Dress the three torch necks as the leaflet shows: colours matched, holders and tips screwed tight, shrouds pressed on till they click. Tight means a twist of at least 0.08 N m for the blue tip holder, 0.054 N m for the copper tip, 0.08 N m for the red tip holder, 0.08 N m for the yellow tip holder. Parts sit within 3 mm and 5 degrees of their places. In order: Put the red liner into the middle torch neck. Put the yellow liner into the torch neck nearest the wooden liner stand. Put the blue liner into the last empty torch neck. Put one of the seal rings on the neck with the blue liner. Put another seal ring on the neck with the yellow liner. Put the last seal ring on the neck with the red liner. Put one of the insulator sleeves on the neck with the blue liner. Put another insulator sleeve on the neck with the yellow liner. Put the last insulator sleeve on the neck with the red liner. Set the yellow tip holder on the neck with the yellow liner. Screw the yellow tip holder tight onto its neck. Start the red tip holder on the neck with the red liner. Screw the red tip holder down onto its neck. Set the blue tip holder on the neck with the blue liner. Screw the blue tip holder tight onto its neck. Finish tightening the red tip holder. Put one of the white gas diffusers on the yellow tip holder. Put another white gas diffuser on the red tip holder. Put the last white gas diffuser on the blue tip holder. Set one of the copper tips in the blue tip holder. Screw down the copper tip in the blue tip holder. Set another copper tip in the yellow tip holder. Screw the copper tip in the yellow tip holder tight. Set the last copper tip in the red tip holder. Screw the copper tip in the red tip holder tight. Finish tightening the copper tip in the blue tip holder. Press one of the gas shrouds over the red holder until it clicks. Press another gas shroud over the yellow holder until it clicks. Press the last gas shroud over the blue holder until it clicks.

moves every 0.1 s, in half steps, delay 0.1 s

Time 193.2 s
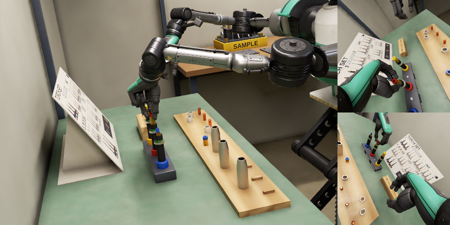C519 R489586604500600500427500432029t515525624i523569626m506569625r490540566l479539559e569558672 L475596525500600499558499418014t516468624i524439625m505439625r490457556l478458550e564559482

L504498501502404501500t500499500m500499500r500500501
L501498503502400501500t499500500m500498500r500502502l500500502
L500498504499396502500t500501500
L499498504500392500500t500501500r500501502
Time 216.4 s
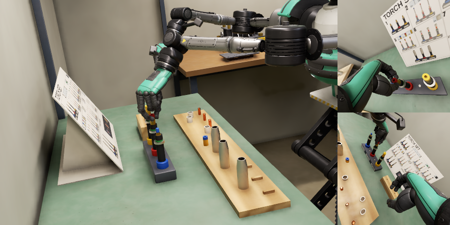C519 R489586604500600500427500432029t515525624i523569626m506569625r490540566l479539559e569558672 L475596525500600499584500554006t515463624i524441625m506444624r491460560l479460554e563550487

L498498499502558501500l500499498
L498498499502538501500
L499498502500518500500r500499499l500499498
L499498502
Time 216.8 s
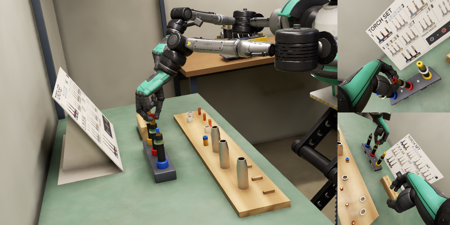C519 R489586603500600500427500432029t515525624i523569626m506569625r490540566l479539559e569558672 L475596525500600500598500520006t516464624i524441625m506445624r490460558l478459552e566551477

hold
L499498502502500501500m499507496r500499499
hold
hold
L498500499500546500500t501476490r500498499
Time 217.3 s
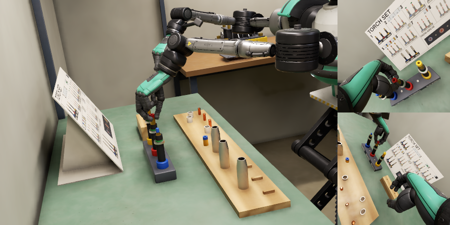C519 R489586603500600500427500432029t515525624i523569626m506569625r490540566l479539559e569558672 L475596525500600500598501519005t516463624i525441625m505445624r490458556l478458551e566551476

L498500499500584500500e514516463
L499498497502566501500
L498498499502526501500i497514494m501504498
hold
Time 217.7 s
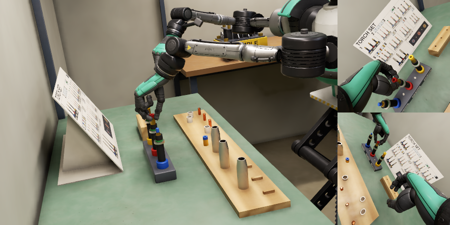C519 R489586603500600500427500432029t515525624i523569626m506569625r490540566l479539559e569558672 L475596525500600500598500481004t517462624i525440625m505447623r490457556l478458551e568553471

hold
L499498502500538500500t499477490i496515494m500502499
L497498501500576500500
L497498503502570501500
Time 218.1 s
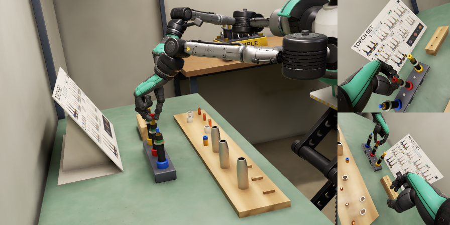C519 R489586604499600500427500432029t515525624i523569626m506569625r490540566l479539559e569558672 L475596524500600499595500469004t517462624i525440625m506448623r490457556l478458551e569554470

L499498502502534501500t496480491i497515494m500500501
L499498502500510500500t495477490i497516493
hold
Lt494478490m501500499
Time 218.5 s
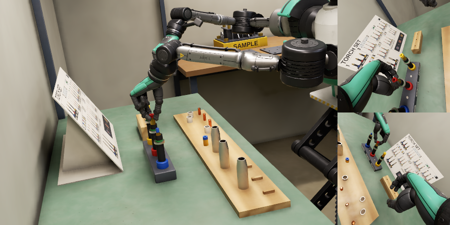C519 R489586603500600500427500432029t515525624i523569626m506569625r490540566l479539559e569558672 L475596524500600500581501441003t519462624i524440625m505448623r490457556l478458551e568557471

Lm501500500
L499498504500522500500
L497498503498560499500
L497498503498574499500
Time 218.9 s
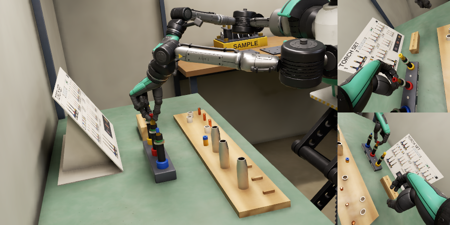C519 R489586603500600500427500432029t515525624i523569626m506569625r490540566l479539559e569558672 L475596524500600500574500433003t515461623i524439625m506449623r490457556l478458551e568558472

L499498504500550500500
Lt506484494i497518493m499505496
Lt510486495i498512497
Li498511497
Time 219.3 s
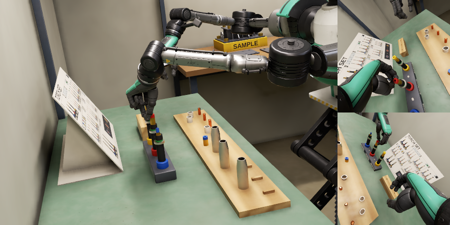C519 R488587604500600500427500432029t515525624i523569626m506569625r490540566l479539559e569558672 L473597525499600500551501414000t507453620i524443624m506446625r490457556l478458551e564558482

L504498500500500500500
Li498513495m500511494
hold
hold
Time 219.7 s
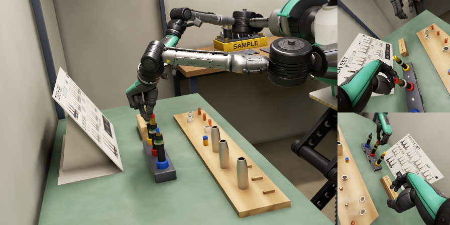C519 R489586604500600500427500432029t515525624i523569626m506569625r490540566l479539559e569558672 L473596525499600501551501414000t508453620i524442625m506444625r490457556l478458551e564558482

L509498499498504499500m499511494
L511498500498508499500t509494498i498507497m500506496r500501502l500501501
Lt508508502i499499499m500498499r500503504l501502505
Lt506518504i500494500m501491501r500503510l501502506
Lt506519504i500493500m500491501
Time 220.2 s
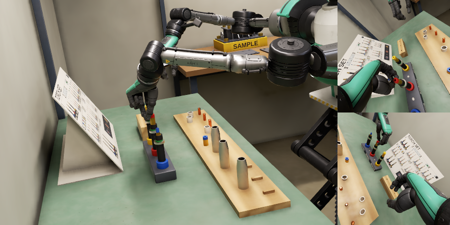C519 R488586604500600500427500432029t515525624i523569626m506569625r490540566l479539559e569558672 L473596525499600501548501412000t508454620i524441625m506443625r490458558l478459552e564558483

Lt508517503i499494500
Lt504507501i499498500m500498500l500500502
Lt502501500
L497502497t500498500l500500502
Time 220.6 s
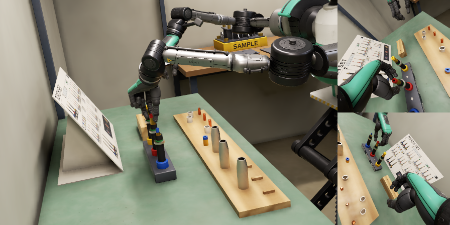C519 R489586604499600500427500432029t515525624i523569626m506569625r490540566l479539559e569558672 L475596525499600501548501412025t515474624i523434625m506435626r490460566l479460557e564558482

L497500497
hold
L500498500t499499500l500501501
hold
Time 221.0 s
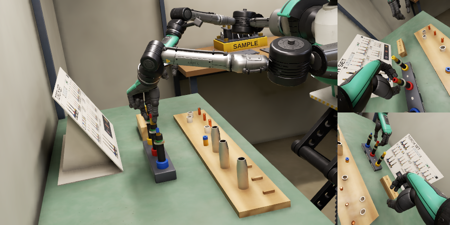C519 R489586604500600500427500432029t515525624i523569626m506569625r490540566l479539559e569558672 L474596524499600500548501412023t516473624i523435625m506435626r490460566l479460559e564558483

hold
L502500501500488500500
L502498501500474500500
L504498501500466500500
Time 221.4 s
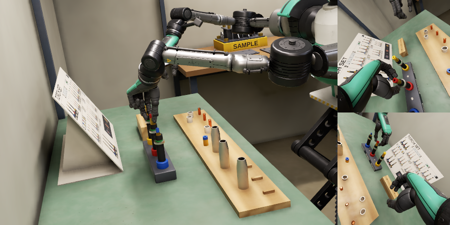C519 R489586604500600500427500432029t515525624i523569626m506569625r490540566l479539559e569558672 L474597525499600500553500415023t515472624i523435625m506435626r490460566l478461560e564559482

L504498501500466500500
L504498501501466498500
L502498501500462500500
L502498501498442499500e512480473
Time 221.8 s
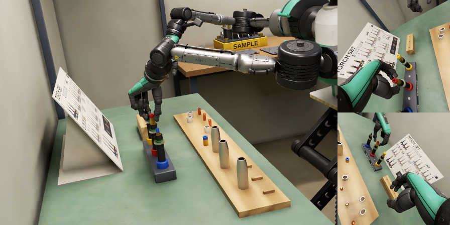C519 R489586604500600500427500432029t515525624i523569626m506569625r490540566l479539559e569558672 L475596525500600500572500431023t515472624i523435625m506435626r490460566l478461560e566559475

L502498501497424501500
L503498503489436507500
L502500507477464510500
L501500509466482511500
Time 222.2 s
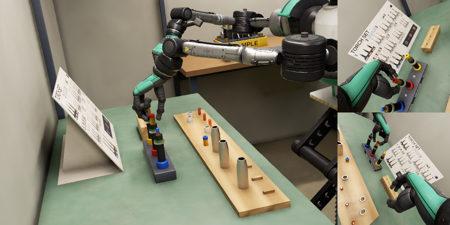C519 R489586604500600500427500432029t515525624i523569626m506569625r490540566l479539559e569558672 L475596525498600494595500468023t515472624i523435625m506435626r490460566l478461560e568554471

L501500509464486510500
L502500507465486508500
L502500507463486507500e483476549
L502502507463486507500
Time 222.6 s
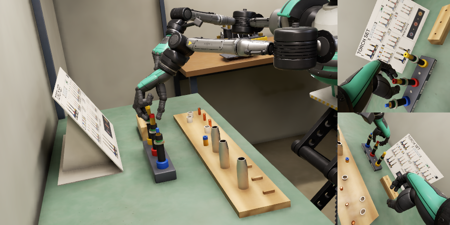C519 R489586604500600500427500432029t515525624i523569626m506569625r490540566l479539559e569558672 L475596525494595469598499479023t515472624i523435625m506435626r490460566l478461560e566550477

L500502506463486507500
L500502506464486506500
L500502506464486504500
L500504506465486502500
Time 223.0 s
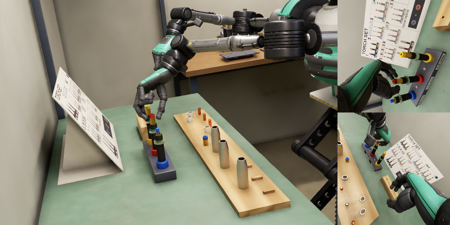C519 R489586604500600500427500432029t515525624i523569626m506569625r490540566l479539559e569558672 L475596526494583445599500490023t515472624i523435625m506435626r490460566l478461560e563547489

L500504506469488503500
L500502504480492503500
L500500500489496500500e497516518
hold
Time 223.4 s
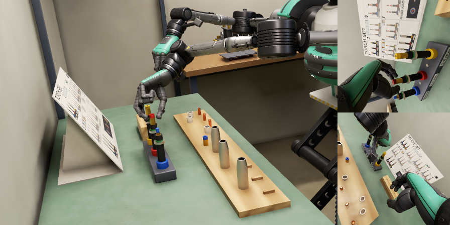C519 R489586604500600500427500432029t515525624i523569626m506569625r490540566l479539559e569558672 L475597526498571430600500497023t515472624i523435625m506435626r490460566l478461560e561548501

hold
hold
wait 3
L502498501
hold
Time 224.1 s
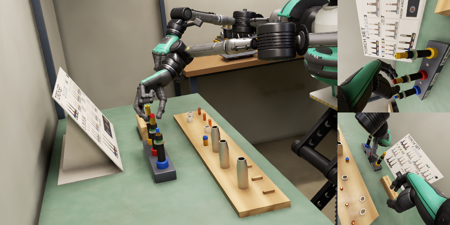C519 R489586604500600500427500432029t515525624i523569626m506569625r490540566l479539559e569558672 L475597526499571429600499498023t515472624i523435625m506435626r490460566l478461560e561550501

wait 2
L501502503t500499500m500501500
L501504503501500503500t501493498i500503499m500504498r500500499l501500499
L501504503t500498500i500501500m500503500r500499500l501500500e500510496
Lt500496500i500504500m500505500r500500501
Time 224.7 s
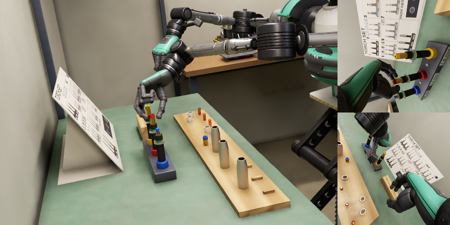C519 R489586604500600500427500432029t515525624i523569626m506569625r490540566l479539559e569558672 L475597526498571429600500498020t515470624i523435625m506436625r490460566l479461560e561550501

Lr500500501
Lt500497500i500504500m500505500
Lt500497500i500504500m500500499
Lt500501500i500504500
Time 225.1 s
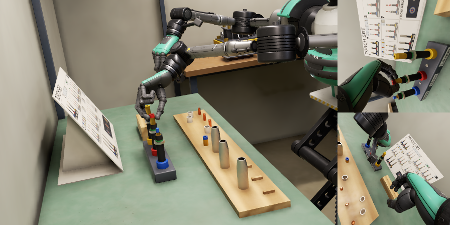C519 R489586604500600500427500432029t515525624i523569626m506569625r490540566l479539559e569558672 L475597526498571430600500498013t515467624i523439625m506440626r490460566l479461560e561551501

Lt500493498i500503499m500505498r500500499l500500499
Lt502481493i499508497m499512496r500500497l500500498
Lt503476491i498510496m499514495l500500497
L502500501500504500500i498510496r500500497
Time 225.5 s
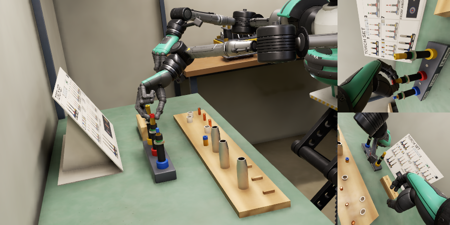C519 R489586604500600500427500432029t515525624i523569626m506569625r490540566l479539559e569558672 L475597526498571430600500498009t516465624i524441625m506441625r490460565l479461558e561551501

L504500500500518500500t502478491i498511496m499513494r500500497l501500497e499508468
L504500500500532500500r500500497
L505500498500538500500i498510496r500500497l501499498
L506500496500540500500t502477490m500514493r500500497l500500498
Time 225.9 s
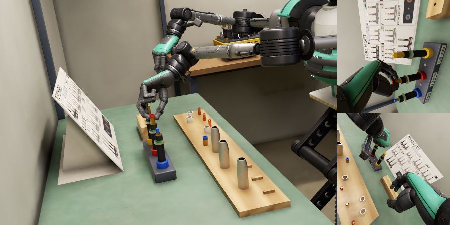C519 R489586604500600500427500432029t515525624i523569626m506569625r490540566l479539559e569558672 L475597527487571431598501482008t516464624i524442625m505441626r491460561l479461555e561552494

L506500496500540500500t501474488i498511495m500516491l500500498
L503500497500540500500t501472486i498514494m500518490r500499497l500500498
L503502497500540500500t501471486i497516494l500499498
L505502498501540498500t500474488i497514495m497517491
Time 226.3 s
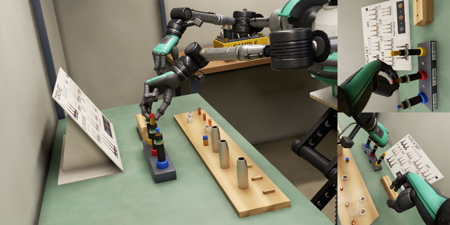C519 R489586603500600500427500432029t515525624i523569626m506569625r490540566l479539559e569558672 L475597526468571437589501455008t518463623i524441625m511441626r491460558l479461553e564551481

L506502496501540498500t500470485i497514494m494519490r499499499l500499499
L505502493500538500500i498512495l500499499
L502502494500524500500r499499499
L500502496500510500500t500471486m495520489r500498499l500499499
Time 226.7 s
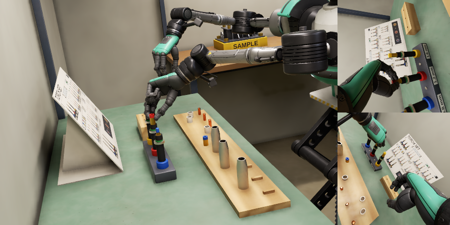C519 R489586604500600500427500432029t515525624i523569626m506569625r490540566l479539559e569558672 L476597526452571448573501432006t517463623i522444624m510440626r490459557l479459551e569551470

hold
Lt499476488i499507497m494521488
L498500499500500500500
hold
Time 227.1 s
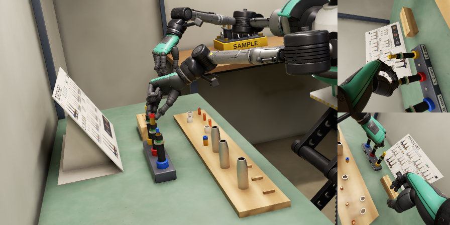C519 R489586604499600500427500432029t515525624i523569626m506569625r490540566l479539559e569558672 L476597527450571450572501430000t518459622i522447623m510441626r490457556l478458551e569552469

L499500497
Li500505498
L500500500500500500500
hold
Li499507496m496519488
hold
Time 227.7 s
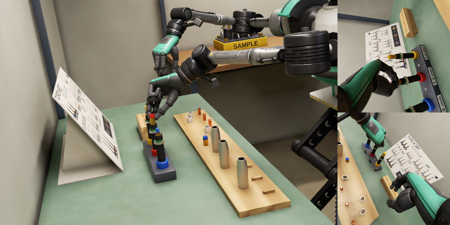C519 R489586604500600500427500432029t515525624i523569626m506569625r490540566l479539559e569558672 L477597527450571450571501430000t517460622i523449622m509442626r490457556l478458551e569552469

Lt500477490i498506497m497519489
L497498497500502500500t500488496i499502500m500509496
L493496491500504500500t501500500i500499501m503500500
L492498488t501501499i501498500m503499500
